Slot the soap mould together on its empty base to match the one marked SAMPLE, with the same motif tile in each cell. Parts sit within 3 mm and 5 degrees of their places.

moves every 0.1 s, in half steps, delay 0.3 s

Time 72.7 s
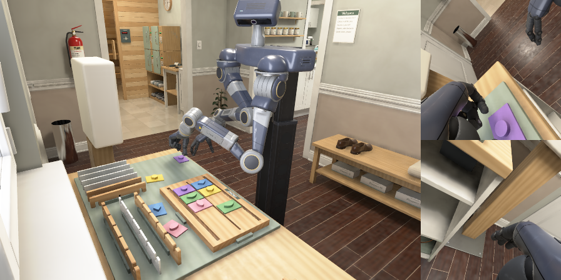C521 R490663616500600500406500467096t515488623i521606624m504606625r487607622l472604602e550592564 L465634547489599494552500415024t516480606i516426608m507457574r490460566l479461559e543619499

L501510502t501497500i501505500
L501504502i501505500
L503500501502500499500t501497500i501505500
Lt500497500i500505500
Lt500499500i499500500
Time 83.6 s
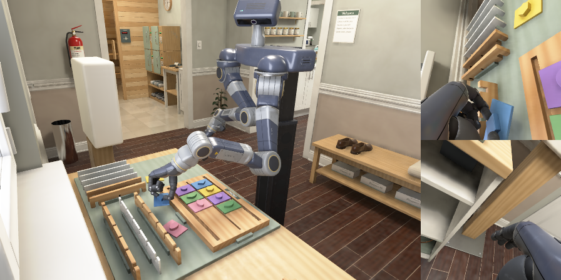C521 R490663615500600500406500467096t515488623i521606624m504606625r487607622l472604602e550592564 L460627444478591465585500448009t518471606i518438608m507456568r490459560l479460555e552612480

L546498488502536499500
L546498488500536500500
L546498488500536500500
L546500488501536497500
L544500489499536498500
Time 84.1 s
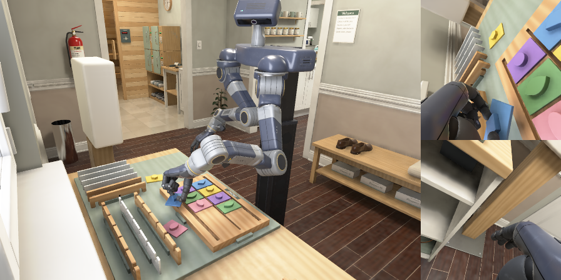C521 R490663615500600500406500467096t515488623i521606624m504606625r487607622l472604602e550592564 L472626441467591474562500422009t518471606i518438608m507456568r490459560l479460555e556609475

L546498488500536500500
L546500488500536500500e513474471
L546502488499536498500
L547502488499536498500e514470471
L549506487502536499500e522464467
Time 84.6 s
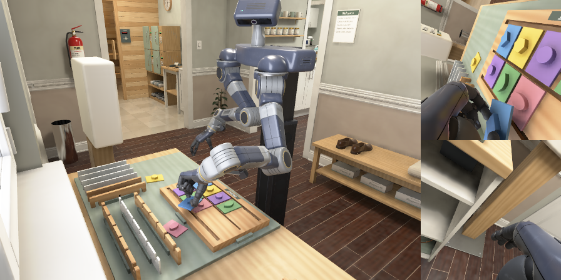C521 R490663615500600500406500467096t515488623i521606624m504606625r487607622l472604602e550592564 L485626438460591487531500405009t518471606i518438608m507456568r490459560l479460555e559603469

L549512487502534499500e526460467
L536522491500528500500e519466475
L522528496500522500500e509474482
L511518499499512498500
hold
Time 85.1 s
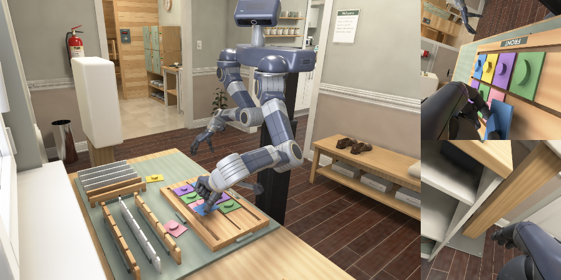C521 R490663615500600500406500467096t515488623i521606624m504606625r487607622l472604602e550593564 L497630434459591501499501400009t518471606i518438608m507456568r490459560l479460555e565594461

hold
hold
L502504504
L501508506e509498500
L501508506e510494497
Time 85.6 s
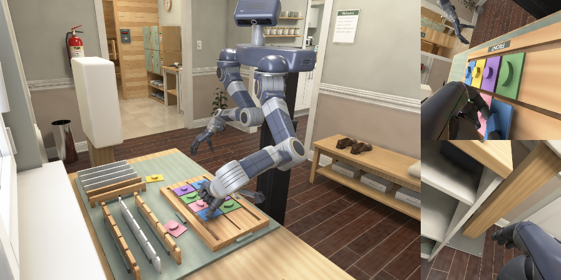C521 R490663615500600500406500467096t515488623i521606624m504606625r487607622l472604602e550593564 L498632434459591503494500400009t518471606i518438608m507456568r490459560l479460555e565592460

Le507492496
hold
L502500504
hold
L501498502
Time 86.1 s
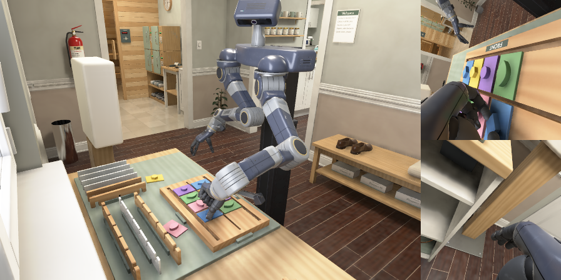C521 R490663615500600500406500467096t515488623i521606624m504606625r487607622l472604602e550593564 L498634435459591503494500400009t518471606i518438608m507456568r490459560l479460555e566591459

hold
hold
L502496504498502501500
hold
L499498503500502500500
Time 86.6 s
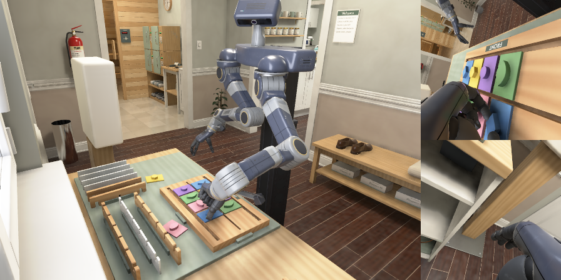C521 R490663615500600500406500467096t515488623i521606624m504606625r487607622l472604602e550593564 L498634435459591503494500400009t518471606i518438608m507456568r490459560l479460555e566591459

hold
hold
L502500504
hold
hold
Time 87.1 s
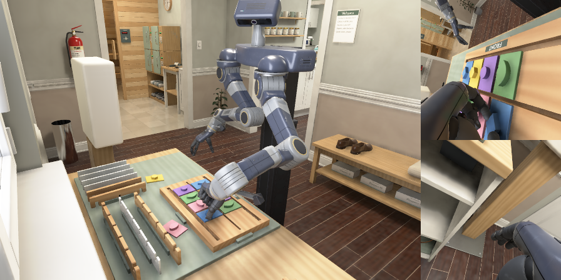C521 R490663615500600500406500467096t515488623i521606624m504606625r487607622l472604602e550593564 L498634435459591503493500400009t518471606i518438608m507456568r490459560l479460555e566591459

hold
Lt500499500i500502499
Lt499500500i500501500
Lt500502500i500498500
Lt500504501i500497500
Lt500504500i500496500
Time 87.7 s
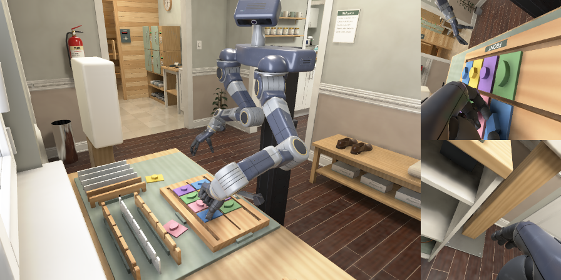C521 R490663615500600500406500467096t515488623i521606624m504606625r487607622l472604602e550593564 L498634435459591503493500400010t517471607i518437609m507456568r490459560l479460555e566591459

Lt499507500i499491500m500500502r500500502l500500501
Lt499507500i499490499m500501504r500501503l500500502
Lt499504499i499493499m500501505r500502503
Lr500501503l500500502
Lm499500503
Lr500500502l500500502
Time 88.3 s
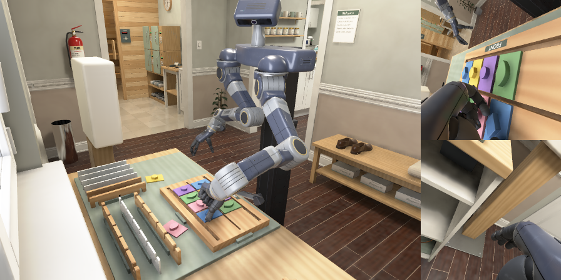C521 R490663615500600500406500467096t515488623i521606624m504606625r487607622l472604602e550593564 L498634435459591503493500400024t517480607i517427608m507456570r490459562l478460556e566591459

Lr500500502
L501494502
L501490502l501501501
L498480505500498500500e504492496
L493468513500496500500e512484492
L479464530500492500500e512492496
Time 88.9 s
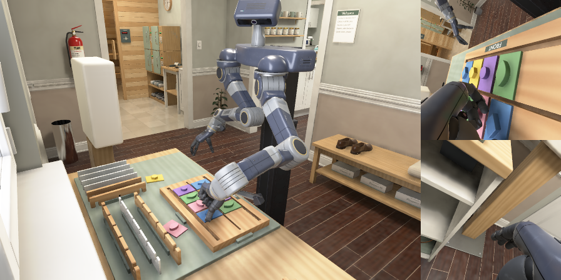C521 R490663615500600500406500467096t515488623i521606624m504606625r487607622l472604602e550593564 L498634435459591503492500400024t516480606i517425608m506457574r490460566l478460559e566591459

L460472554502484499500e506512508
L442482571502474499500e498528519
L433492580501470497500e493536526
L430496584501468497500e488536526
L431498586501466497500e483536529
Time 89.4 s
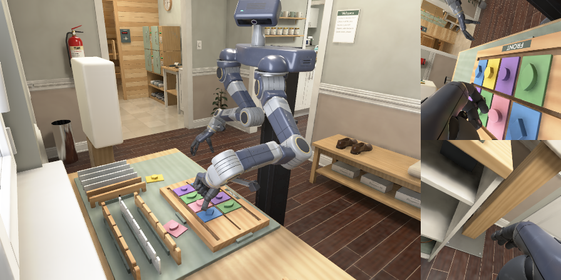C521 R490663615500600500406500467096t515488623i521606624m504606625r487607622l472604602e550593564 L491627443460592500503501400024t516480606i517425608m506457574r490460566l479461560e568592460

L432498583501464497500e476538532
L430498584502464499500e471534528
L430498584502464499500e469524522
L430498584501464497500e462518517
L430500584501464497500e453512514
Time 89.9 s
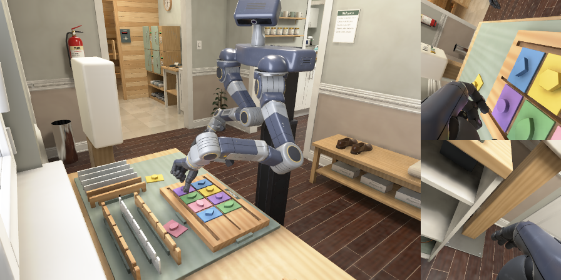C521 R490663615500600500406500467096t515488623i521606624m504606625r487607622l472604602e550593564 L471626465465593488534501406024t516480606i517425608m506457574r490460566l479461560e562602468

L430500584501464497500e447508511
L432504583502468499500e442504513
L435512577502472499500
L448522562499476498500
L468532538499484498500
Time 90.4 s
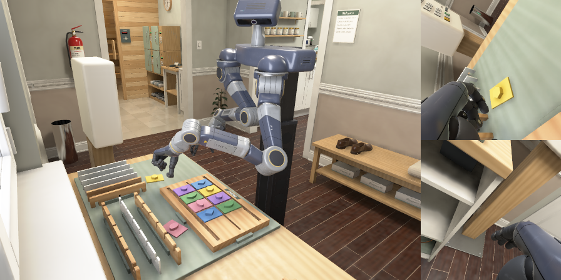C521 R490663615500600500406500467096t515488623i521606624m504606625r487607622l472604602e550592564 L452626488474594479564500423024t516480606i517425608m506457574r490460566l479461560e549605471

L487530518500492500500
L496516506
hold
hold
hold
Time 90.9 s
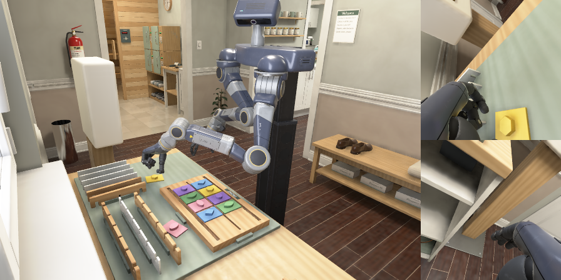C521 R490663615500600500406500467096t515488623i521606624m504606625r487607622l472604602e550592564 L442633500479595476575500434024t516480606i517425608m506457574r490460566l479461560e541606475

L502518499498498501500t500496500i500505500
L504534498
L504530498i500505500
L500516500i501505500
L501508502t501498500i501505500
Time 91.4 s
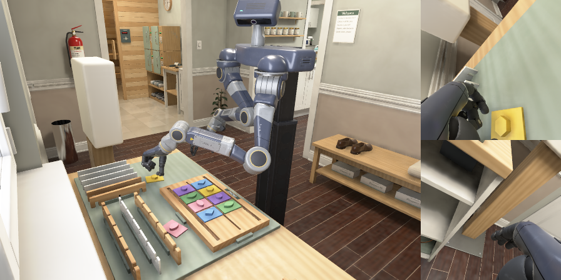C521 R490663615500600500406500467096t515488623i521606624m504606625r487607622l472604602e550592564 L442637499479595475576500435020t516478606i517429608m506457574r490460566l479461560e543608477

L502504504t501497500i501505500
Lt501497500i500505500
Lt500497500i500505500
Lt500501500i500501499
Lt500499499i501502498m500500498r500499498l500500499
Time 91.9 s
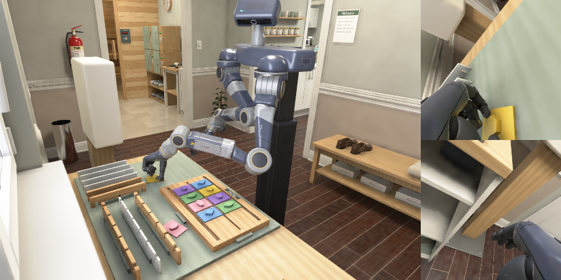C521 R490663615500600500406500467096t515488623i521606624m504606625r487607622l472604602e550592564 L442640499479594475576500435013t517474606i518436608m506457574r490460566l479461560e544609478

Lm501500497r500500497l500500497
Lt500497499i500503499
Lm500500497r500500497
Lm500500497l500499498
L501496502m500500497r500499498
L501486502m500499498r500499498l500499498
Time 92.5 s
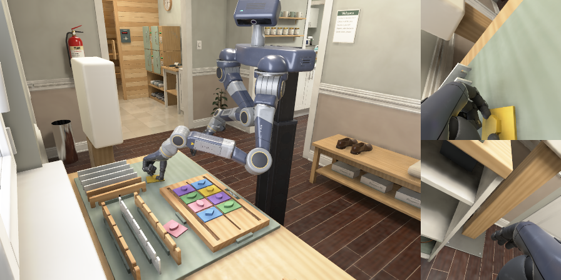C521 R490663615500600500406500467096t515488623i521606624m504606625r487607622l472604602e550592564 L442640499479594475576500435012t517473606i518436608m507457571r490460563l479461557e544609478

L503470501
L507452496500498500500
L513442489500496500500e496482478
L528450471500496500500e513488478
L544466449500496500500e536498487
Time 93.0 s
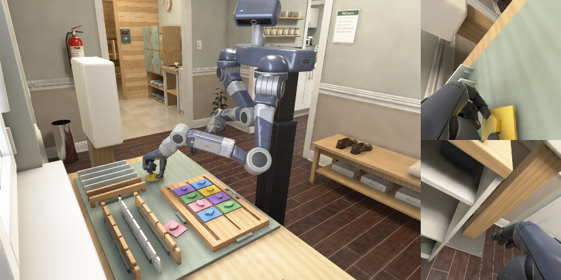C521 R490663615500600500406500467096t515488623i521606624m504606625r487607622l472604602e550592564 L442635499479594475576500435012t517473606i518436608m506456568r490459560l478459554e543607476

L556482434500494500500e555506497
L565494428500492500500e563510505
L567500424500492500500
L567500424499494498500
L567498424499494498500
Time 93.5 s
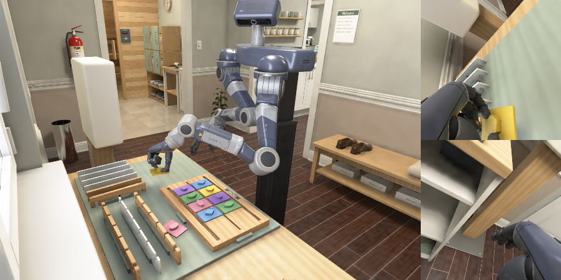C521 R490663615500600500406500467096t515488623i521606624m504606625r487607622l472604602e550592564 L453626486479594474579501439012t517473606i518436608m506456568r490459560l478459554e554607474

L567498424499492498500
L566498422499492498500
L565500423502492499500e542494504
L567500424502492499500
L567498424499492498500
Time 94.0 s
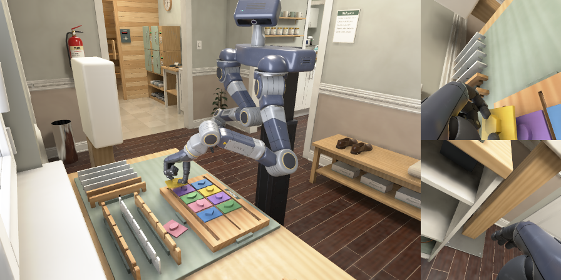C521 R490663615500600500406500467096t515488623i521606624m504606625r487607622l472604602e550592564 L471626464481594472583500445012t517473606i518436608m506456568r490459560l478459554e569610478

L567498424499492498500
L565498423500494500500
L565500425500494500500
L565502425499494498500e528482488
L560508432499494498500e525482488
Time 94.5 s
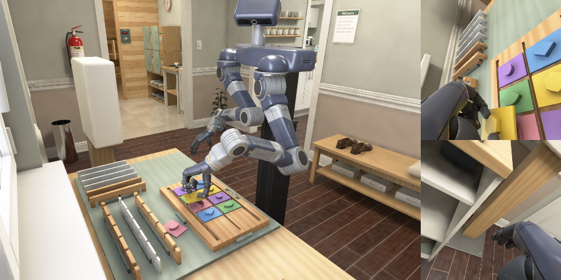C521 R490663615500600500406500467096t515488623i521606624m504606625r487607622l472604602e550592564 L490626442484595472587501451012t517473606i518436608m506456568r490459560l478459554e578608478

L552516443498494501500
L533524463
L516526483499498498500
L505518497
hold
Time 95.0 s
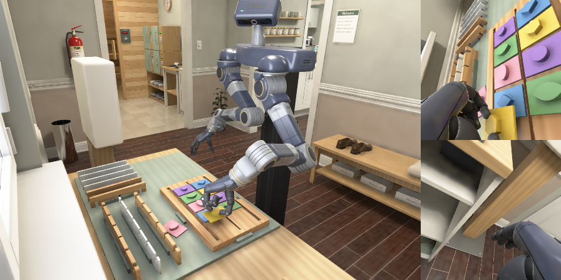C521 R490663615500600500406500467096t515488623i521606624m504606625r487607622l472604602e550592564 L506629422485594471590501456012t517473606i518436608m506456568r490459560l478459554e582605477

hold
hold
hold
L501502502501500497500
L499508503
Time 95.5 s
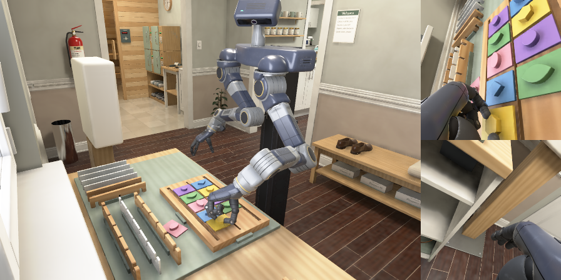C521 R490663615500600500406500467096t515488623i521606624m504606625r487607622l472604602e550592564 L507633421486595471590500456012t517473606i518436608m506456568r490459560l478459554e582605478

L497506504
L499502503
L501500502
hold
hold
Lt499500500i500502500
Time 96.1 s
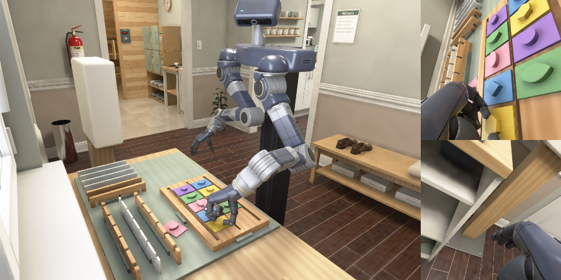C521 R490663615500600500406500467096t515488623i521606624m504606625r487607622l472604602e550592564 L506634421487595471590499456012t517473606i518436608m506456568r490459560l478459554e582605477

Lt500501500i500501500
Lt500502500i500498500
Lt500503500i500497499
Lt500504500i500496500
Lt499505500i499493500m500500502r500500501l500500501
Lt499503500m500501504r500501503l500501503
Lm500501505r500501504l501502503
Lm500500504r500500504l501501503
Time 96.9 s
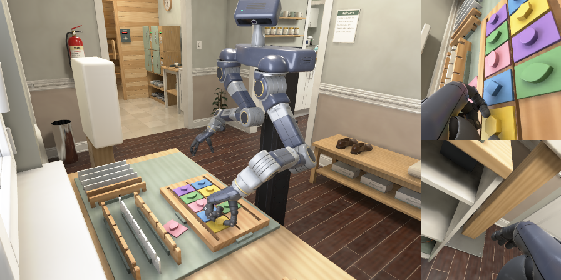C521 R490663615500600500406500467096t515488623i521606624m504606625r487607622l472604602e550592564 L506634421487595471590499456018t517477606i517432608m506456568r490459560l478459554e582605477

Lr500500502
Lr500500502l500500502
Lm500500501
L501494502
L501492502
L497482504
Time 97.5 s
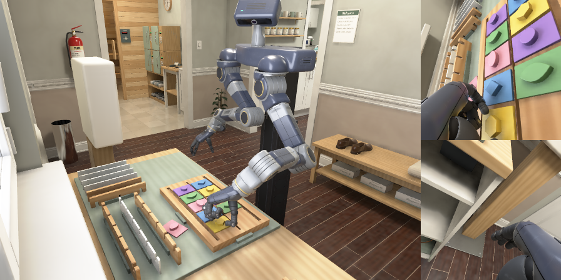C521 R490663615500600500406500467096t515488623i521606624m504606625r487607622l472604602e550592564 L506634421487595471590499456023t516479606i516427608m506456574r490460566l479461559e582605477

L488468504500502500500
L469464504500506500500
L440470505500510500500
L418482505500514500500e459472453
L406494504501516502500e447470453
